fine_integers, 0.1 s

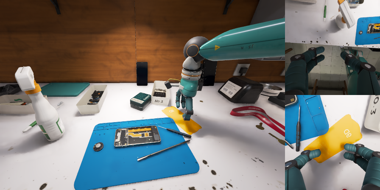R 542 -167 780, 0 0 -100, 99 -11 0, 52, tips 0 -35 132, 12 34 133, -12 33 133. L 368 351 1055, 0 0 -100, 1 -100 0, 39, tips 0 29 145, 12 -28 147, -12 -28 147. Base. Head -1 29. Camera 199 -1 1046, 88 -1 -48, -1 -100 0
54179,-16696,77973,23385,20949,13,5164,0,-3521,13157,1151,3356,13290,-1151,3350,13283,36804,35079,105483,31407,144,-66,3929,0,2879,14517,1151,-2759,14662,-1151,-2760,14662,0,0,0,-102,4976

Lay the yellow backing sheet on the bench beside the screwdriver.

54198,-16721,77955,23389,20923,45,5133,0,-3486,13129,1152,3366,13255,-1151,3358,13247,36798,35093,105491,31406,147,-63,3915,0,2884,14511,1152,-2723,14653,-1151,-2723,14653,-7,-8,1,-102,4946
